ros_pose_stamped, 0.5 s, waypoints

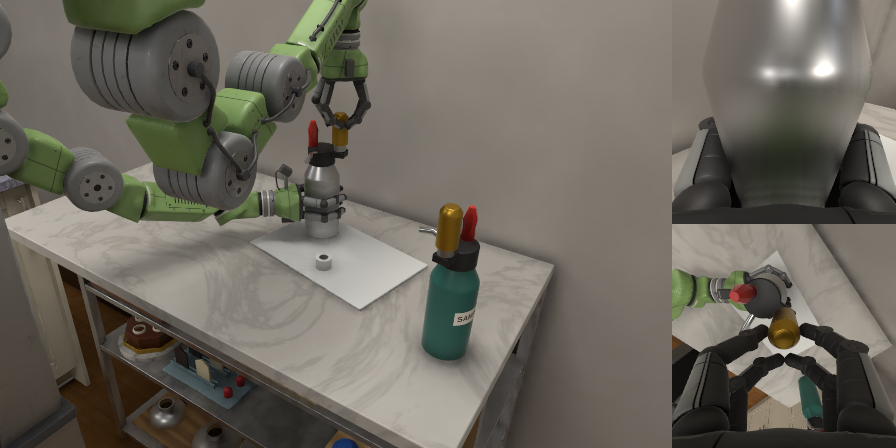R 601 -123 1208, 0 0 -100, 72 -69 0, 32, tips 18 -24 146, 18 25 147, -18 8 141, -18 -8 141. L 636 -101 1010, 68 -73 0, -73 -68 0, 30, tips 19 27 143, 18 -19 143, -18 -20 143, -18 19 143. Base. Camera -293 -674 1556, 74 46 -49, 54 -84 2
right_pose: {position: {x: 0.6006, y: -0.1234, z: 1.2077}, orientation: {x: 0.920, y: 0.391, z: 0.001, w: 0.001}}
right_gripper: {position: 0.0323}
right_thumb: {thumb_x: 0.0182, thumb_y: -0.0238, thumb_z: 0.1464}
right_index: {index_x: 0.0184, index_y: 0.0245, index_z: 0.1469}
right_middle: {middle_x: -0.0184, middle_y: 0.0081, middle_z: 0.1414}
right_ring: {ring_x: -0.0184, ring_y: -0.0075, ring_z: 0.1415}
left_pose: {position: {x: 0.6360, y: -0.1011, z: 1.0102}, orientation: {x: 0.651, y: -0.280, z: 0.647, w: 0.281}}
left_gripper: {position: 0.0301}
left_thumb: {thumb_x: 0.0186, thumb_y: 0.0268, thumb_z: 0.1435}
left_index: {index_x: 0.0184, index_y: -0.0192, index_z: 0.1427}
left_middle: {middle_x: -0.0184, middle_y: -0.0200, middle_z: 0.1431}
left_ring: {ring_x: -0.0184, ring_y: 0.0193, ring_z: 0.1429}
base: {forward: 0.0000, left: 0.0000, turn_left: 0.000}

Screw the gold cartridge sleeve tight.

right_pose: {position: {x: 0.6136, y: -0.1284, z: 1.2088}, orientation: {x: 0.692, y: 0.722, z: 0.000, w: -0.001}}
right_gripper: {position: 0.0381}
right_thumb: {thumb_x: 0.0182, thumb_y: -0.0276, thumb_z: 0.1464}
right_index: {index_x: 0.0184, index_y: 0.0265, index_z: 0.1470}
right_middle: {middle_x: -0.0184, middle_y: 0.0259, middle_z: 0.1461}
right_ring: {ring_x: -0.0184, ring_y: -0.0253, ring_z: 0.1461}
left_pose: {position: {x: 0.6355, y: -0.1006, z: 1.0105}, orientation: {x: 0.649, y: -0.280, z: 0.648, w: 0.283}}
left_gripper: {position: 0.0151}
left_thumb: {thumb_x: 0.0187, thumb_y: -0.0020, thumb_z: 0.1301}
left_index: {index_x: 0.0194, index_y: 0.0088, index_z: 0.1328}
left_middle: {middle_x: -0.0174, middle_y: 0.0091, middle_z: 0.1329}
left_ring: {ring_x: -0.0174, ring_y: -0.0077, ring_z: 0.1329}
base: {forward: 0.0001, left: 0.0000, turn_left: 0.000}
